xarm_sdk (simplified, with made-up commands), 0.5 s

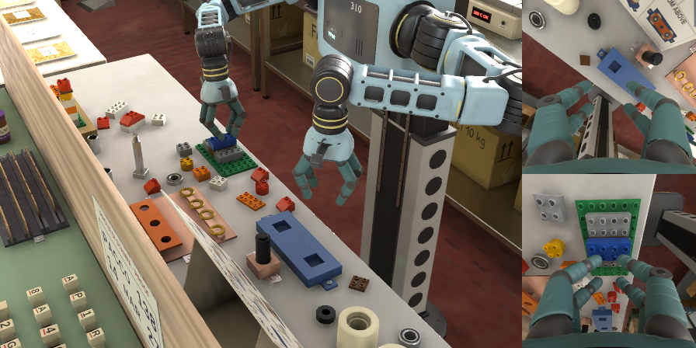R 369 -137 76, 0 21 -98, -100 1 0, 20, tips 18 -17 131, 19 19 131, -19 17 131, -19 -17 131. L 387 323 194, 0 0 -100, 64 -76 0, 44, tips 19 30 131, 19 -30 131, -19 -30 131, -19 30 131. Base. Camera 954 1110 899, -39 -72 -57, -87 49 -2
right.set_servo_cartesian([368.8, -136.7, 75.6, -179.9, 12.0, -90.8])
right.set_gripper_position(149)
right.move_thumb(18.4, -16.8, 130.9)
right.move_index(18.6, 19.0, 131.0)
right.move_middle(-18.6, 17.5, 130.8)
right.move_ring(-18.6, -17.2, 130.9)
left.set_servo_cartesian([386.9, 322.6, 194.1, 179.9, 0.3, 40.1])
left.set_gripper_position(338)
left.move_thumb(18.6, 30.4, 131.2)
left.move_index(18.6, -30.1, 131.3)
left.move_middle(-18.6, -30.1, 131.3)
left.move_ring(-18.6, 30.0, 131.3)
base.move(0.0, 0.0, 0.0)

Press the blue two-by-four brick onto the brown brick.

right.set_servo_cartesian([368.8, -136.4, 69.4, -179.9, 12.0, -90.8])
right.set_gripper_position(123)
right.move_thumb(18.4, -16.7, 131.0)
right.move_index(18.6, 16.7, 131.0)
right.move_middle(-18.6, 15.7, 130.8)
right.move_ring(-18.6, -15.8, 130.9)
left.set_servo_cartesian([387.1, 322.6, 193.9, 180.0, 0.2, 40.1])
left.move_thumb(18.6, 30.4, 131.3)
left.move_index(18.6, -30.0, 131.4)
left.move_middle(-18.6, -29.9, 131.4)
left.move_ring(-18.6, 29.9, 131.4)
base.move(0.1, 0.0, 0.0)
